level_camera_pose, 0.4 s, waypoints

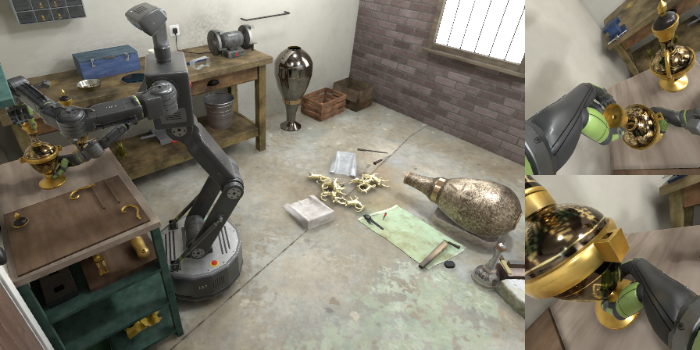R -965 945 1343, -49 46 -74, -83 0 55, 34, tips 16 20 124, 25 68 125, 8 69 124, -10 43 56, -22 42 51. L -962 690 1341, 0 100 -1, 76 0 -65, 46, tips 15 -17 124, 21 -77 125, 3 -78 126, -13 -69 122, -27 -88 110. Base. Camera 1785, 0 58 82, 100 0 0
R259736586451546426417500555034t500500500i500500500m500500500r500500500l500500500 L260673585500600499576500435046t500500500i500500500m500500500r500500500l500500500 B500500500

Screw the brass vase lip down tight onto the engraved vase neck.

R259738586451546426417500555019t503543482i496478493m498479490 L260672585500600500522500402031t503455483i499527493m501518495r500501500
